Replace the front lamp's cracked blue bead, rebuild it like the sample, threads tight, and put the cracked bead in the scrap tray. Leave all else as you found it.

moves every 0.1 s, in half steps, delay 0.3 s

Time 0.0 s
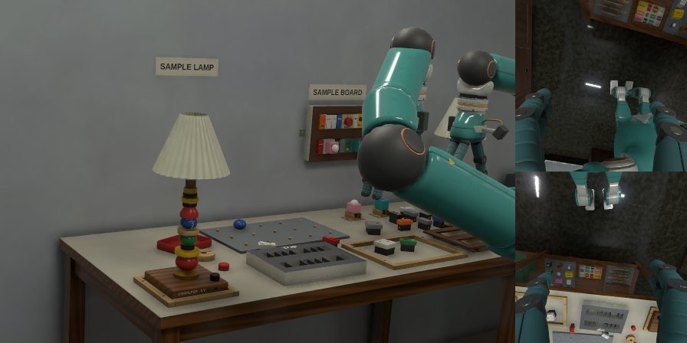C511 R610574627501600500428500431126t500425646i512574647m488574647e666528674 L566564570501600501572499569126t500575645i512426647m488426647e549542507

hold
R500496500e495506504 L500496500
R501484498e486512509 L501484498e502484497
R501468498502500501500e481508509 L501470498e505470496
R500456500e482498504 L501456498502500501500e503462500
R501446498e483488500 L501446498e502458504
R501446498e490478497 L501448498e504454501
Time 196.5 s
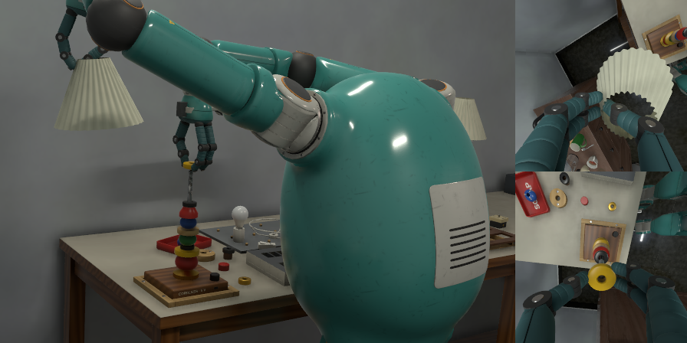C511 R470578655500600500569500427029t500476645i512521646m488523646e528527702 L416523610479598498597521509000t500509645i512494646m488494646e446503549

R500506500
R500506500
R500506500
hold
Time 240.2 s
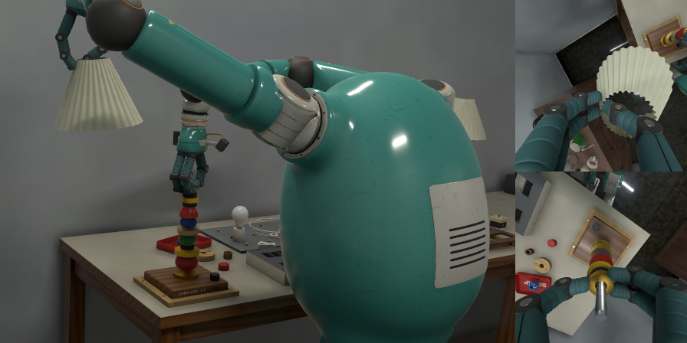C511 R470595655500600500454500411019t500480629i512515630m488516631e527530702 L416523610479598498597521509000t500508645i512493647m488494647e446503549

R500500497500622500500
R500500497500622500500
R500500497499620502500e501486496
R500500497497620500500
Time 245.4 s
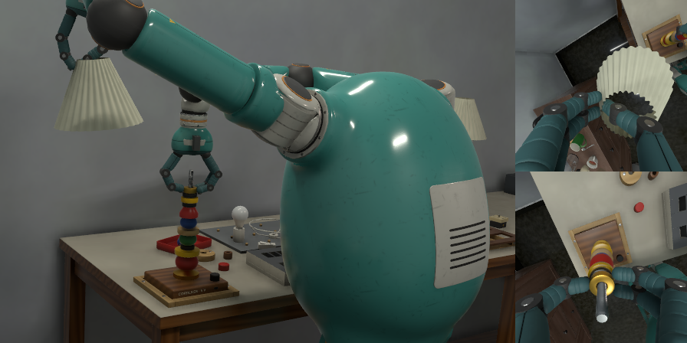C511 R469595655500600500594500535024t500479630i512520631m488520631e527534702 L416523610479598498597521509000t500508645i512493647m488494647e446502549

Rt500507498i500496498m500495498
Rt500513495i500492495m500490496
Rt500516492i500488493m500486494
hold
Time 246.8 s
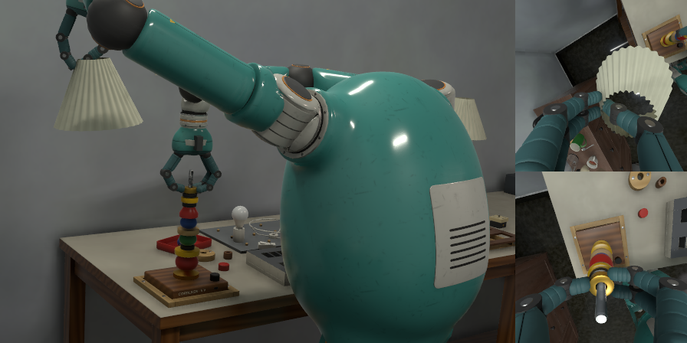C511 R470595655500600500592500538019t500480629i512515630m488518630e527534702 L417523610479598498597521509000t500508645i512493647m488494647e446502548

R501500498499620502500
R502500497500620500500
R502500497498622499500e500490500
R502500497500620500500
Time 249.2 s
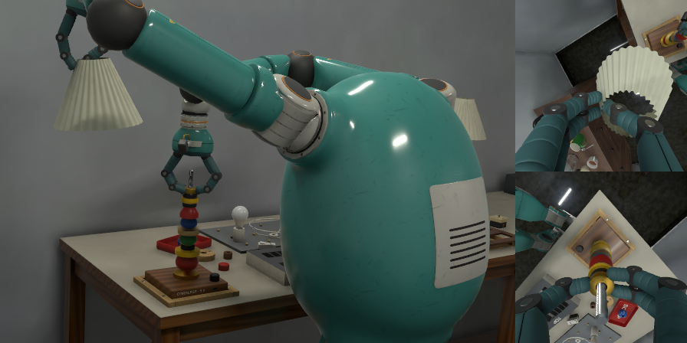C511 R470595654500600500401500517019t500480629i512514630m488518630e527526700 L416523610479598498597521509000t500508645i512493647m488494647e446502549

R500500500500528500500
R500500500498538499500
R500500500498544499500e500490497
R500500500500546500500
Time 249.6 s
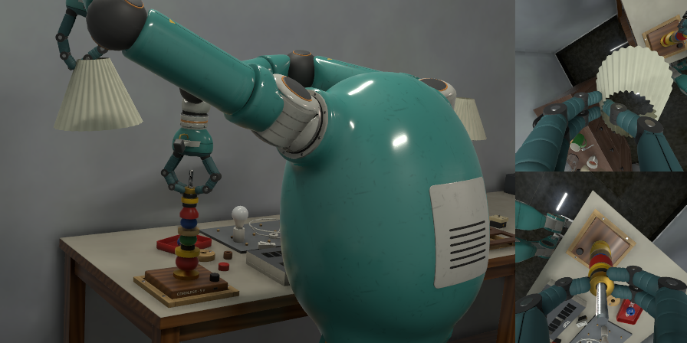C511 R470595654500600500405500530019t500480629i512514630m488518630e527526700 L416523610479598498597521509000t500508645i512493647m488494647e446502549

R501500498500546500500
R501500498500544500500
R501500498500534500500
R501500498500522500500
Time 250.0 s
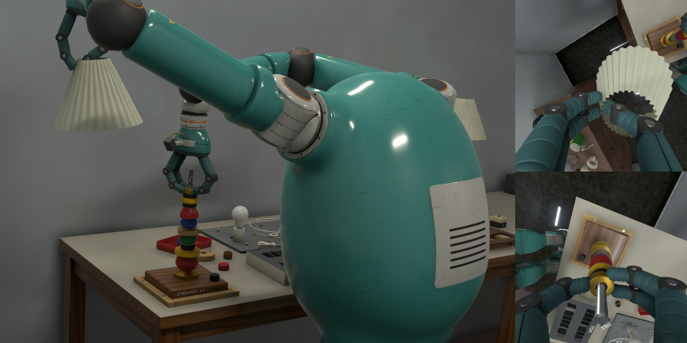C511 R469595654500600500419500559019t500480629i512514630m488518630e527525700 L416523610479598498597521509000t500508645i512493647m488494647e446502549

R501500498500516500500
R501500498498516499500
R501500498498516499500
R501500498500514500500
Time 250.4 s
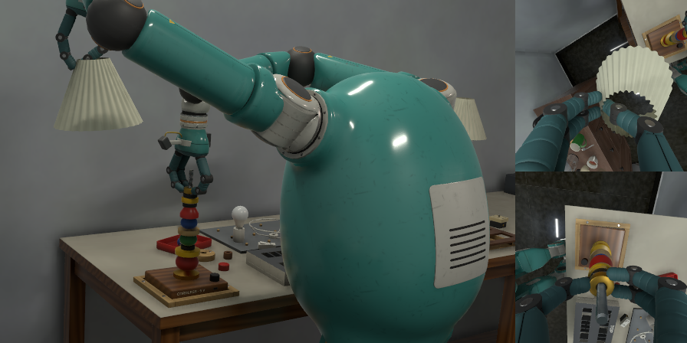C511 R469595654500600500434500575019t500480629i512514630m488518630e527524700 L416523610479598498597521509000t500508645i512493647m488494647e446502549

R501500498500514500500
R501500498500516500500
R501500498500516500500
R501500498500514500500
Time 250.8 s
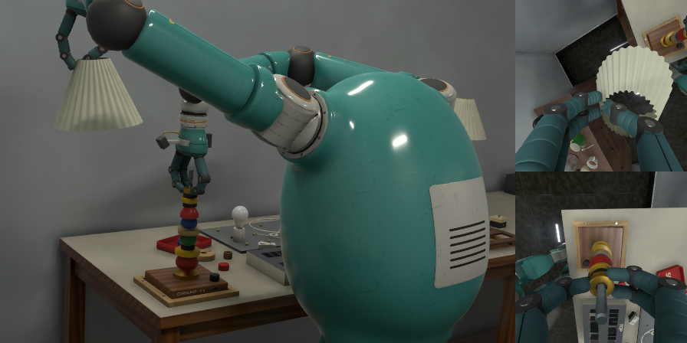C511 R469595654500600500443500582019t500480629i512514630m488518630e527524700 L416523610479598498597521509000t500508645i512493647m488494647e446502549

R501500498500514500500
R501500498498518499500
R501500498498528499500e500490497
R501500498500538500500
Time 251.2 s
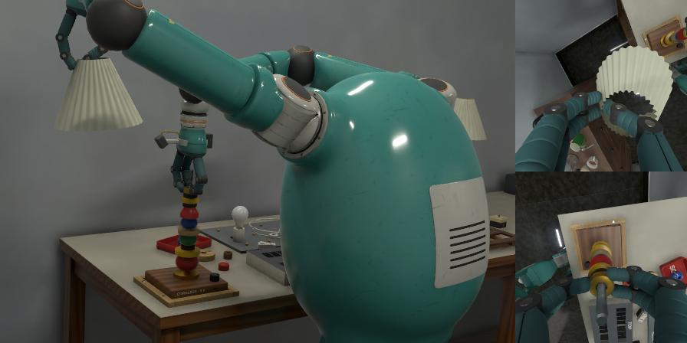C511 R469595654500600500451500587019t500480629i512514630m488518630e527524700 L416523610479598498597521509000t500508645i512493647m488494647e446502549

R501500498500532500500
R501500498500522500500
R501500498500518500500t500515491i500490495
R501500498500516500500
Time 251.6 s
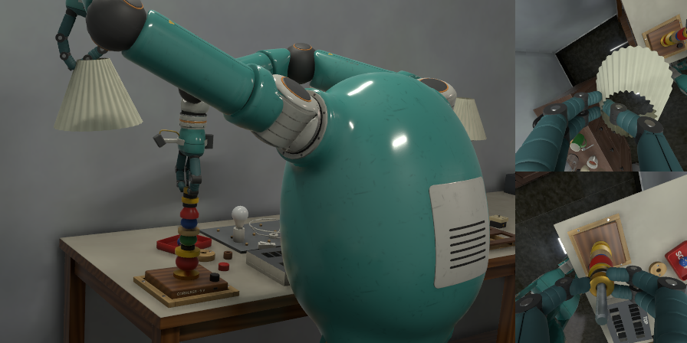C511 R469595655500600500469500595019t500480629i512514630m488518630e527522699 L416523610479598498597521509000t500508645i512493647m488494647e446503549

R501500498498516499500
R501500498498516499500
R501500498500516500500
R501500498500516500500
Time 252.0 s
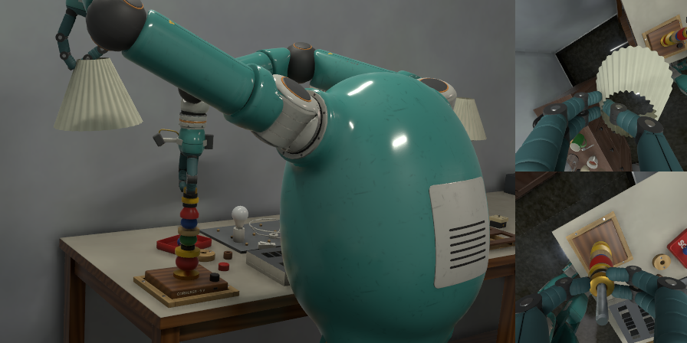C511 R469595655500600500484499599019t500480629i512514630m488518630e527522699 L416523610479598498597521509000t500508645i512493647m488494647e446503549

R501500498500516500500
R501500498500516500500
R502500497499516502500
R502500497497518500500
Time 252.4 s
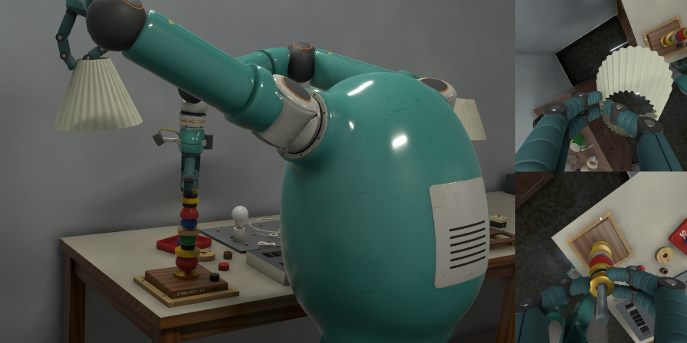C511 R469595655500600500495500600019t500480629i512514630m488518630e527521699 L416523610479598498597521509000t500508645i512493647m488494647e446503549

R503500500498528499500
R503500500500540500500
R501500498500544500500
R503500500498546499500e501488496
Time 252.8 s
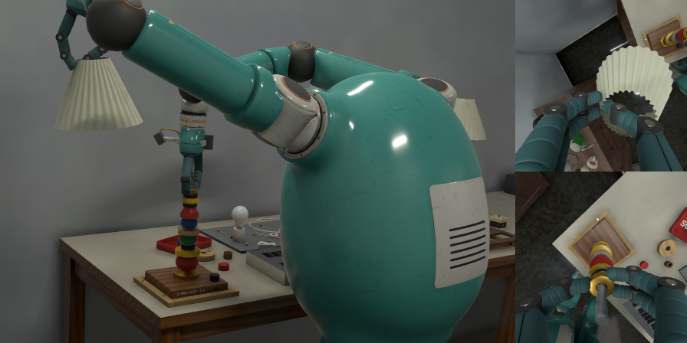C511 R469595655500600500508500600019t500480629i512514630m488518630e527521699 L416523610479598498597521509000t500508645i512493647m488494647e446503549

R501500498500494500500
R501500498t500517490i500491495m500482491
hold
hold
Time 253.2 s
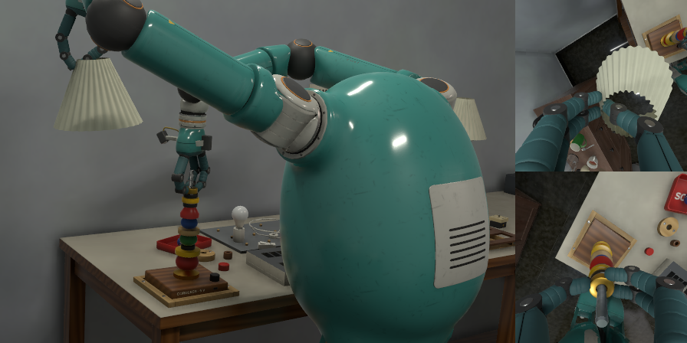C511 R469595655500600500536500593018t500480629i512512630m488519630e527520698 L416523610479598498597521509000t500508645i512493647m488494647e446503549

hold
Rt500514493i500492497m500485494
Rt500505498i500497499m500494498
Rt500499500i500501500m500500501
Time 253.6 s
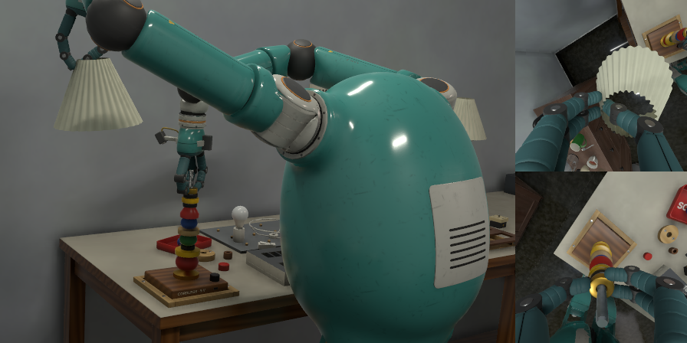C511 R469595655500600501526499597018t500480629i512512630m488519630e527520698 L416523610479598498597521509000t500508645i512493647m488494647e446503549

Rt500498500i500502500m500502500
Rt500497500i500504500m500503500
Rt500497499i500504499m500504499
Rt500494501i500512500m500506500
Rt500494501i500513500m500503500
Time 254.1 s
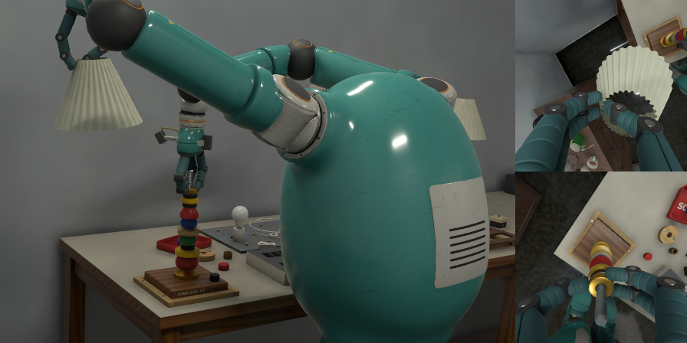C511 R469595655500600500526500597022t500478629i512514631m488520631e527520698 L416523610479598498597521509000t500508645i512493647m488494647e446503549

Rt500498500i500509500
Rt500501500i500503500
Ri500499500
hold
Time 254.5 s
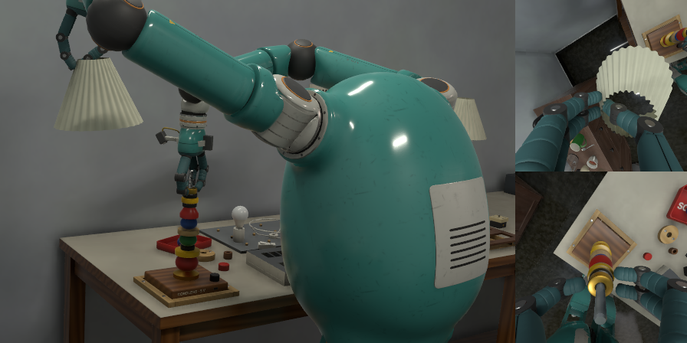C511 R469595655500600501525500597036t500472630i512525631m488525631e527520698 L417523610479598498597521509000t500508645i512493647m488494647e446503549

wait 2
R500480500
R502458501
R502436501
R505430506500496500500
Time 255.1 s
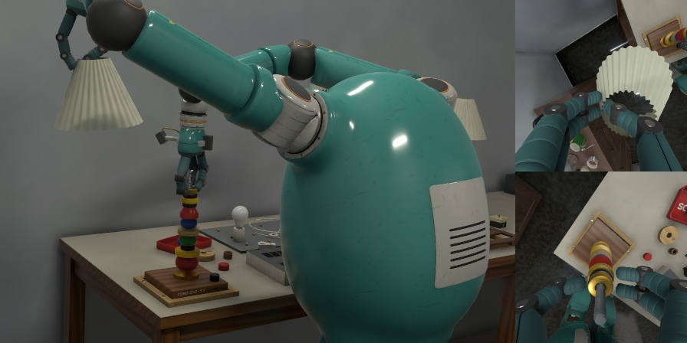C511 R469595655500600501525500597034t500474630i512525631m488525631e527520698 L417523610479598498597521509000t500508645i512493647m488494647e446503549

R513442530500470500500
R522468554500440500500
R528496573500428500500
R531516583501428498500t500504500i500496500m500496500
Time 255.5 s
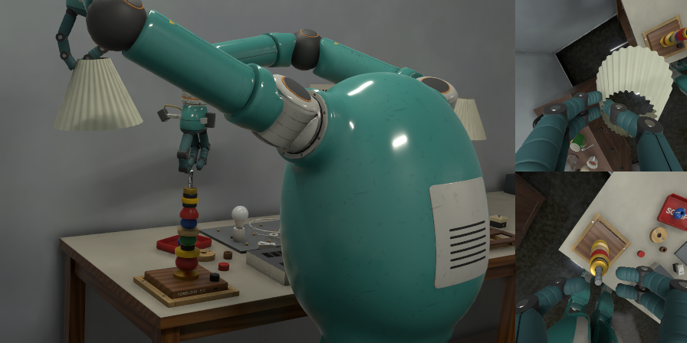C511 R469583655499600501524500597034t500474630i512525631m488525631e529514699 L417523610479598498597521509000t500508645i512493647m488494647e446503549

R526526566503428500500t500502499i500498500m500498500
R517530545503424500500t500507497i500494498m500494498e524522535
R512536534501424498500t500500499i500499499m500499499e518524526
R512544534501426498500t500506498i500494498m500494498e518530526
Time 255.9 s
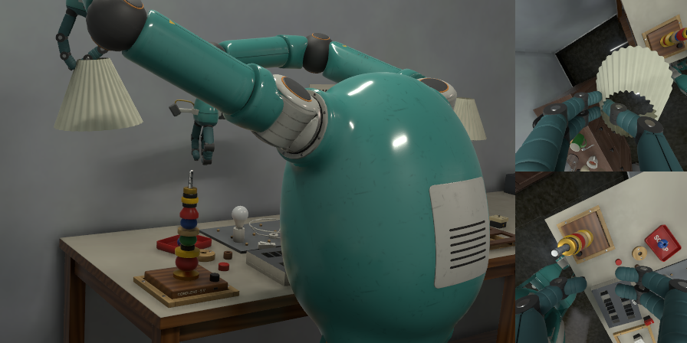C511 R476581672499600500470500595031t500475630i512524631m488523631e537516711 L417523610479598498597521509000t500508645i512493647m488494647e446503549

R516556542502416501500t500499501i500500501m500501501e523540532
R521572553500406500500t500503500i500497500m500497500e527548537
R522576558501400498500t500498502i500502502m500502502e531550535
R522576558502398501500i500502501m500502501e532548531
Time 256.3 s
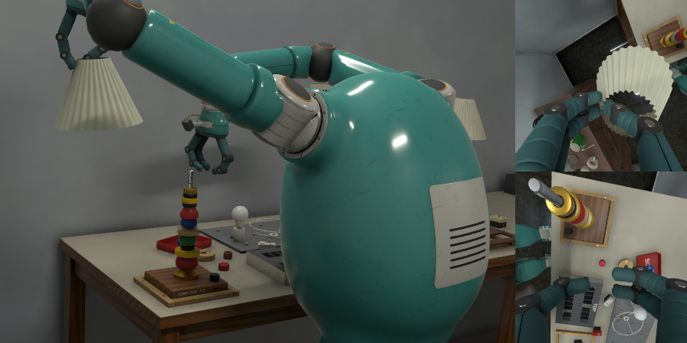C511 R479589680499600500423499564023t500479628i512519629m488519629e542521718 L416523610479598499597521509000t500508645i512493647m488494647e446502549

R523576557502396501500t500498501e531546528
R523578557503396500500e529546524
R522578558503396500500e529544521
R520574557502400501500e530540517
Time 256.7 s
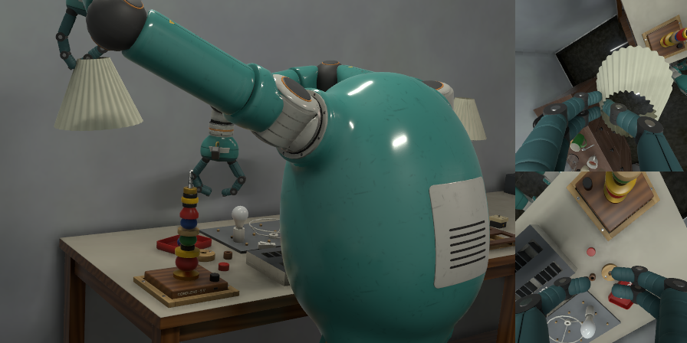C511 R484606692499600500400499494025t500479630i512520631m488520631e548532725 L416523610479598499597521509000t500508645i512493647m488494647e446502549

R519568551502410501500e525536513
R517558545503418500500e520528510
R512544531503422500500e511522506
R506530522502428501500e508514503
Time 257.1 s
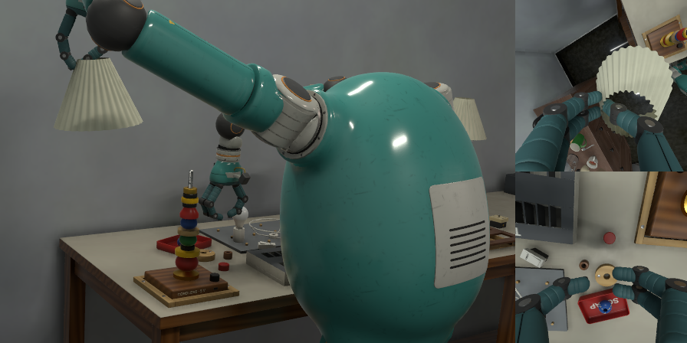C511 R489623704499600500431499428026t500478630i512521631m488521631e555542730 L416523610479598498597521509000t500508645i512493647m488494647e446503549

R506536519500454500500
R507552520
R506554515
R502544507
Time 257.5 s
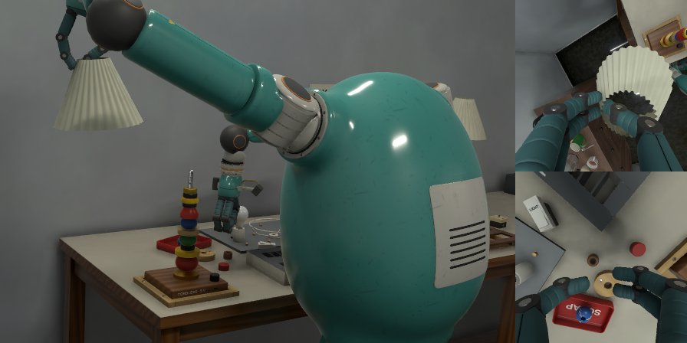C511 R491632711499600500478500402026t500478630i512521631m488521631e558547732 L416523610479598498597521509000t500508645i512493647m488494647e446503549

R500524503
R500508500
hold
hold
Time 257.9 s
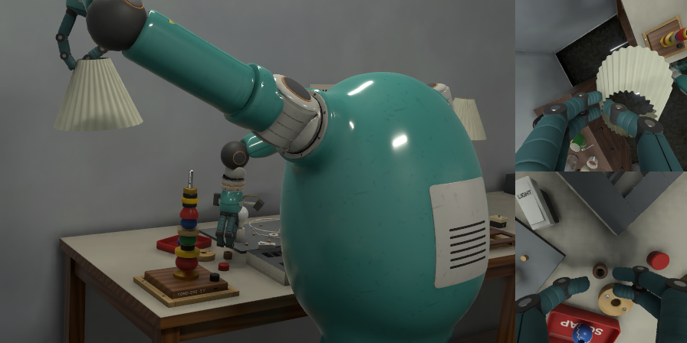C511 R492642714500600500481499402026t500478630i512521631m488521631e559553731 L416523610479598498597521509000t500508645i512493647m488494647e446502549

R502512501
R502524501
R502528501
R502524501
R500520500
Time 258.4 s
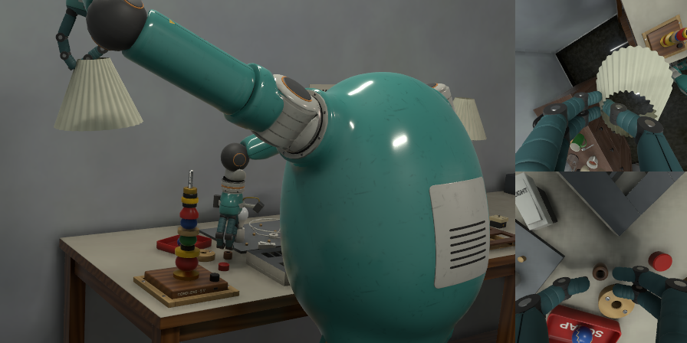C511 R492643714499600500481500402026t500478630i512521631m488521631e559554731 L417523610479598498597521509000t500508645i512493647m488494647e446502549

R500516500
R500508500
hold
hold
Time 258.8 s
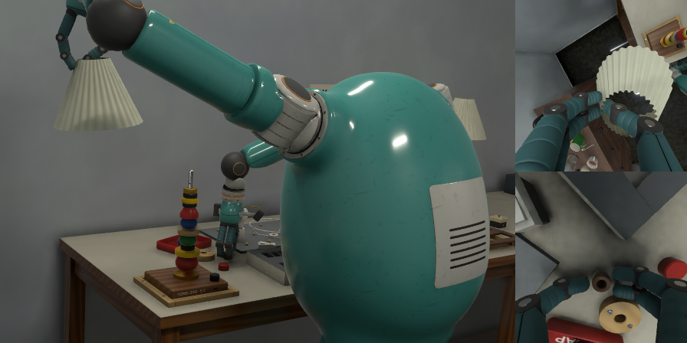C511 R493649714500600500481500402026t500478630i512521631m488521631e558558730 L417523610479598498597521509000t500508645i512493647m488494647e446502549

Rt500506500i500495500m500495500
R500500500
Ri500495500m500495500
Rt500503500i500495500m500495500
Rt500498500i500495500m500499500
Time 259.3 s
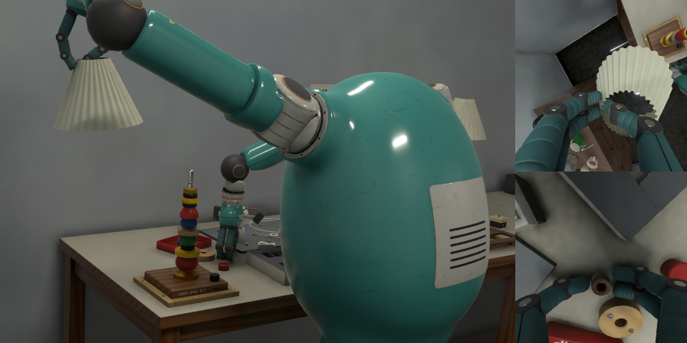C511 R493650714500600500481500402025t500479630i512520631m488521631e558558730 L417523610479598498597521509000t500508645i512493647m488494647e446502549

Ri500495500
Rt500500499i500500499m500499499
Rt500504498i500500499m500497499
Rt500504498
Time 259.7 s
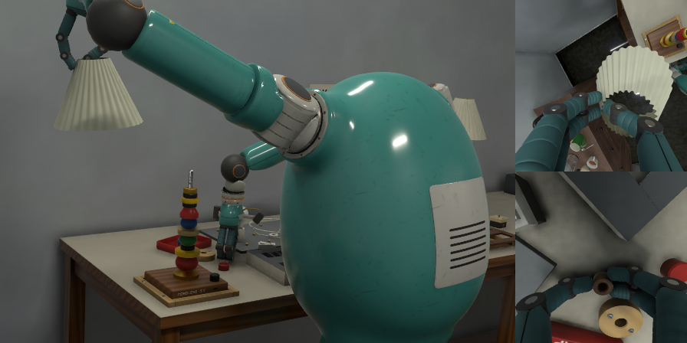C511 R493650714499600500481500402015t500483630i512515631m488516631e558558730 L417523610479598498597521509000t500508645i512493647m488494647e446502549

Rm500498499
Rt500502499i500499499m500498499
Ri500498499m500497499
hold
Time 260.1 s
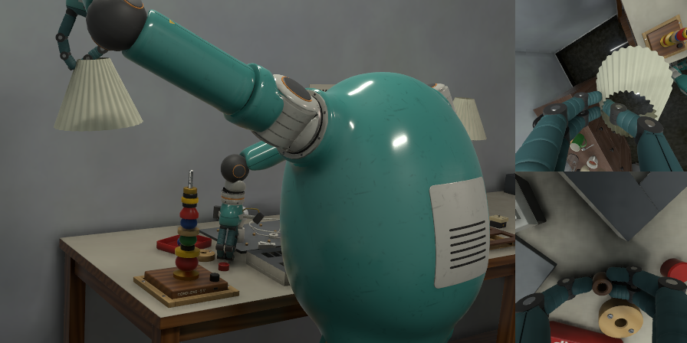C511 R493650714500600500481500402015t500483629i512514631m488515631e558558730 L416523610479598498597521509000t500508645i512493647m488494647e446502549

Rt500503499i500497499m500496498
hold
R500494500
R500484500
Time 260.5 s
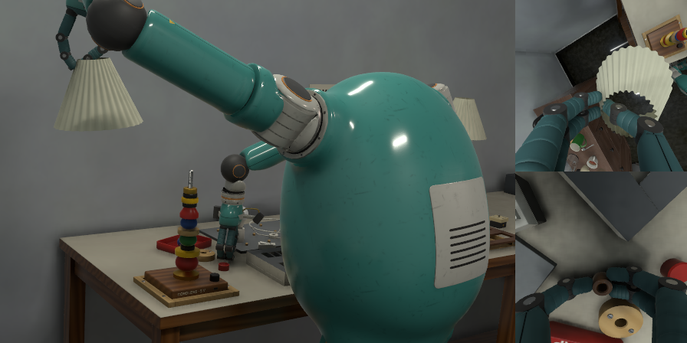C511 R493650714500600500481500402015t500483629i512514630m488515631e558558730 L416523610479598498597521509000t500508645i512493647m488494647e446502549

R500466500
R500448500e503464510
R499436494e503456510
R497428488t500504499
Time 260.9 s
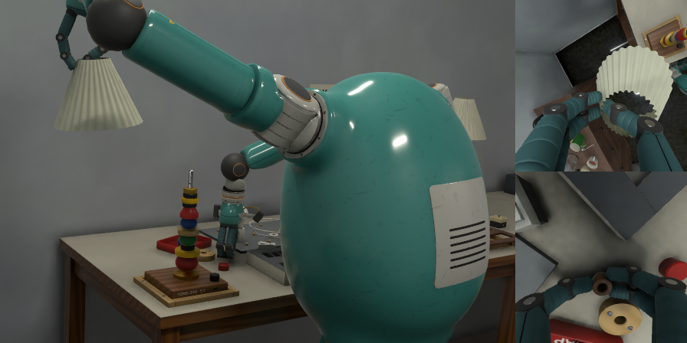C511 R493648714500600500481500402014t500483629i512514630m488515630e558557730 L416523610479598498597521509000t500508645i512493647m488494647e446502549

R494436481500494500500m500496498
R493454482501484498500i500497499
R491460476501476498500
R485448464500472500500m500495498
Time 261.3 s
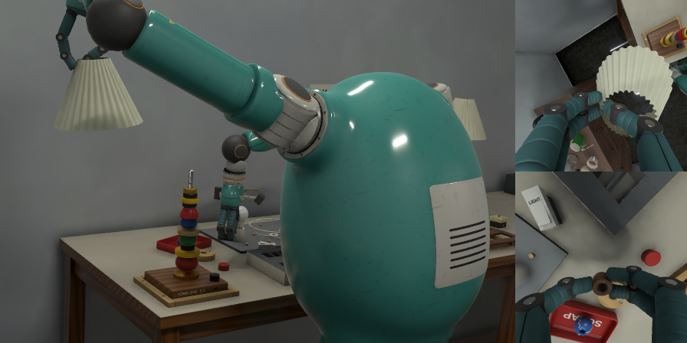C511 R492637713499600500481500402014t500483629i512514630m488515630e559549732 L417523610479598498597521509000t500508645i512493647m488494647e446502549

R485432454500468500500
R482422447500464500500
R479418445500462500500e471450481
R479418445500462497500
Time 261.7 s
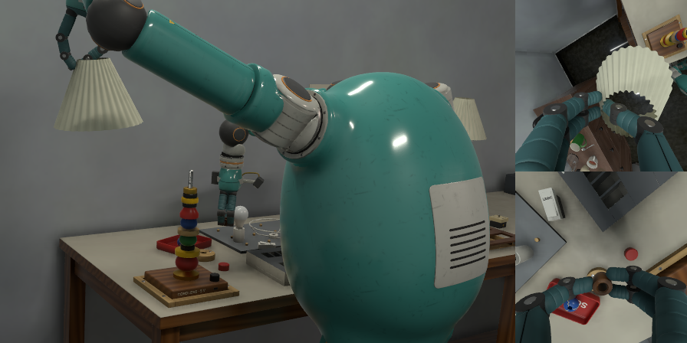C511 R490624707499600500497500400014t500483629i512514631m488515631e557543731 L416523610479598498597521509000t500508645i512493647m488494647e446503549

R479416445501462498500
R480416443500462500500
R480416443500462500500
R481418446500464500500
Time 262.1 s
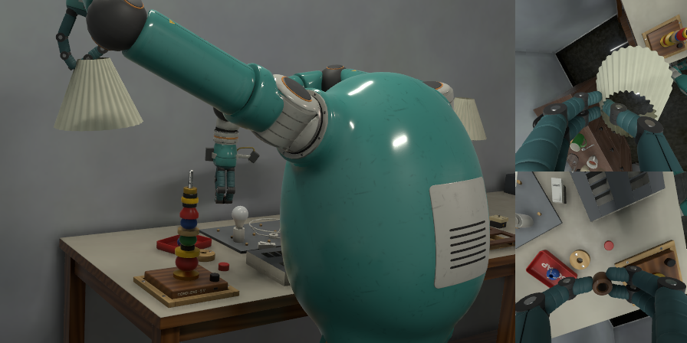C511 R486607695500600500524500403014t500483629i512514631m488515631e551533727 L417523610479598498597521509000t500508645i512493647m488494647e446502549

R481428451500464500500
R484444461500466500500e477468473
R486456465500472500500e481472476
R486460465500480500500e480478473
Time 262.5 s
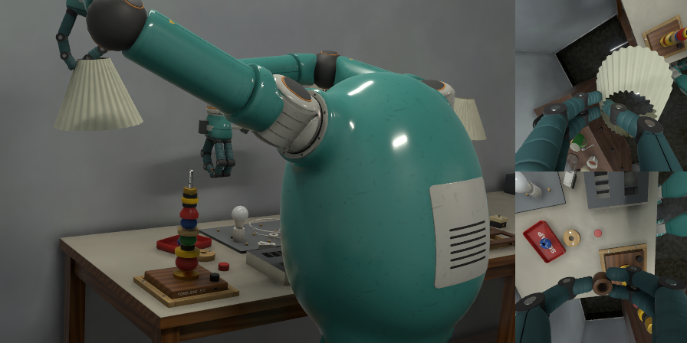C511 R481589683500600500550500414014t500483629i512514631m488515631e545525721 L417523610479598498597521509000t500508645i512493647m488494647e446502549

R481464449500488500500e471482461
R472472427e458482446
R469484417e452490440
R470492423e458494442
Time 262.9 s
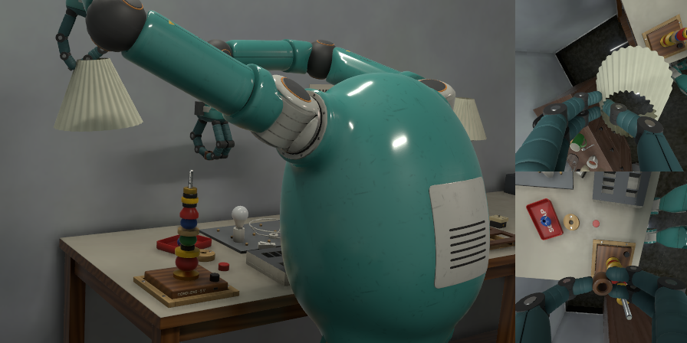C511 R478578675500600500568500426014t500483629i512514631m488515631e540519716 L416523610479598498597521509000t500508645i512493647m488494647e446503549

R479506445 Lt500492496i500504499m500506497
R489528472
R496536492
R498528499
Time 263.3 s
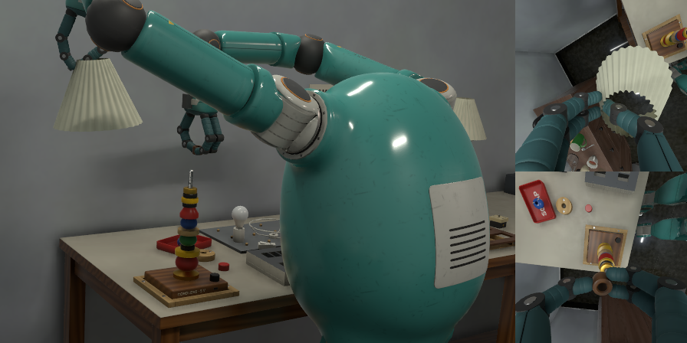C511 R471573659500600500569500428014t500483629i512514631m488515631e531516703 L416523610479598498597521509000t500508645i512493647m488494647e446503549

R500516500
hold
R500502500
Lt500493497i500506498
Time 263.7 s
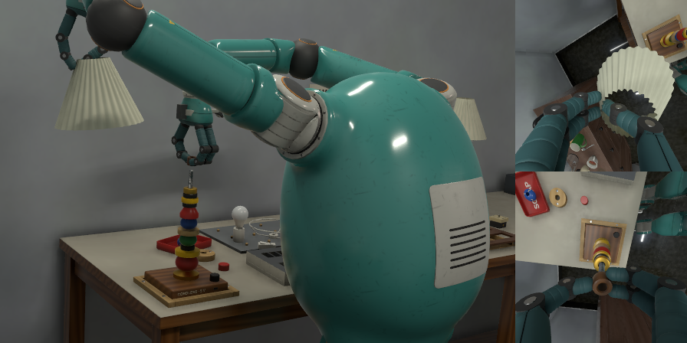C511 R470579655500600500569500428014t500483629i512514631m488515631e529520701 L416523610479598498597521509000t500508645i512493647m488494646e446503549

hold
hold
R500502500
R500504500
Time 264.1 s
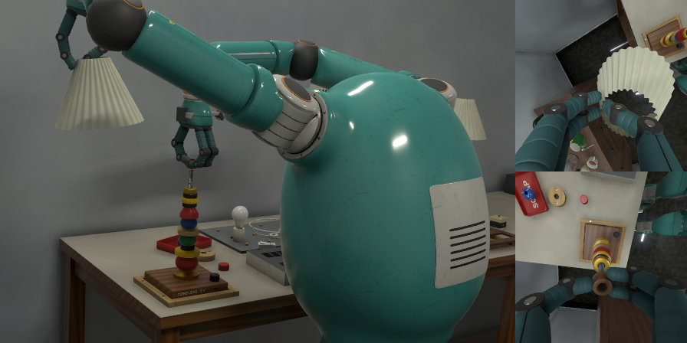C511 R470580655499600500569500428014t500483629i512514631m488515631e529520701 L417523610479598498597521509000t500508645i512493647m488494646e446503549

R500506500
R500506500
R500504500
R500504500
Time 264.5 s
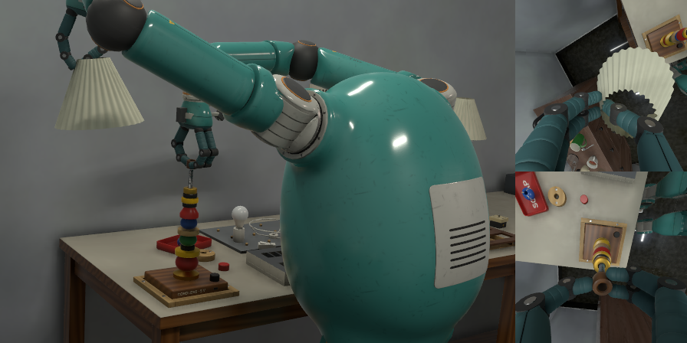C511 R470581655499600500569500428014t500483629i512514631m488515631e529520701 L417523610479598498597521509000t500508645i512493647m488494646e446503549

R500506500
R500506500
R500506500
R500504500
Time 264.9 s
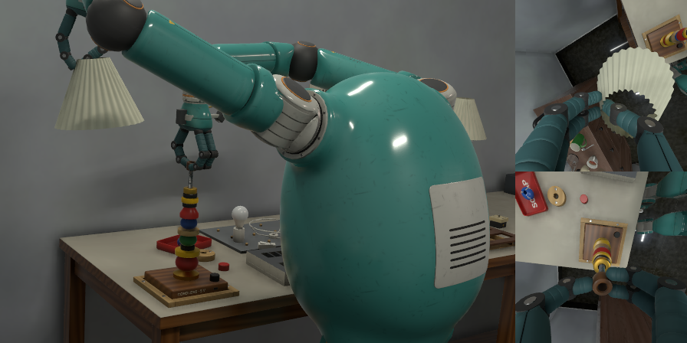C511 R470582655499600500569501428014t500483629i512514631m488515631e529521701 L416523610479598498597521509000t500508645i512493647m488494646e446503549

hold
hold
R500514500
R500528500
